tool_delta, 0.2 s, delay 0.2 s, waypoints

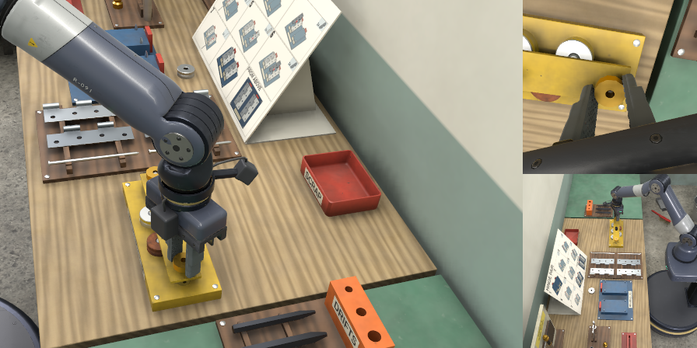R -41 656 594, 0 100 0, 70 0 -71, 29. Base. Camera 719, 6 64 77, 99 -10 0

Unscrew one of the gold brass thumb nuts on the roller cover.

R500500500500500440471 B500500500
